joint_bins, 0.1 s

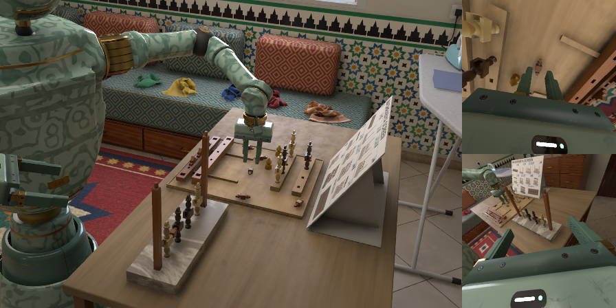R joints 89 76 -83 131 -68 26 -42, 461 -157 264, 36 88 -33, 93 -38 0, 110. L joints 112 91 -120 103 -118 85 -68, 388 502 61, 0 0 -100, -83 -55 0, 27. Torso joints 282. Base. Camera 1219 -505 752, -60 66 -46, 72 69 6

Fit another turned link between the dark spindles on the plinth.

128 128 128 128 128 128 127 255 124 127 126 127 129 121 132 62 128 128 128 128
